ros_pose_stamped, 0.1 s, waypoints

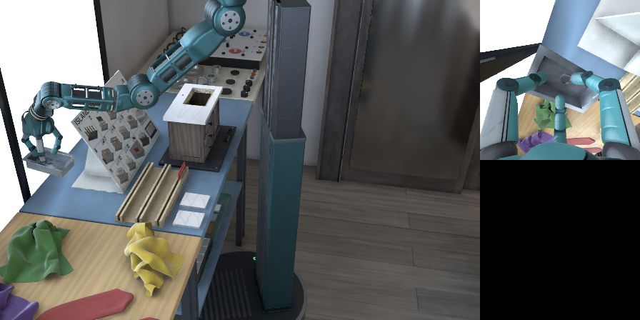R 669 52 175, 2 -7 -100, -91 41 -4, 44, tips 0 -33 153, 26 15 151, -25 14 151. Base. Camera 278 1612 1120, -13 -83 -54, -99 15 1
pose: {position: {x: 0.6687, y: 0.0524, z: 0.1751}, orientation: {x: 0.541, y: -0.840, z: 0.032, w: 0.012}}
gripper: {position: 0.0443}
thumb: {thumb_x: 0.0000, thumb_y: -0.0329, thumb_z: 0.1527}
index: {index_x: 0.0256, index_y: 0.0148, index_z: 0.1515}
middle: {middle_x: -0.0250, middle_y: 0.0144, middle_z: 0.1513}
base: {forward: 0.0000, left: 0.0000, turn_left: 0.000}

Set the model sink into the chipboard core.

pose: {position: {x: 0.6684, y: 0.0527, z: 0.2034}, orientation: {x: 0.541, y: -0.840, z: 0.032, w: 0.012}}
gripper: {position: 0.0871}
index: {index_x: 0.0525, index_y: 0.0298, index_z: 0.1545}
middle: {middle_x: -0.0540, middle_y: 0.0314, middle_z: 0.1543}
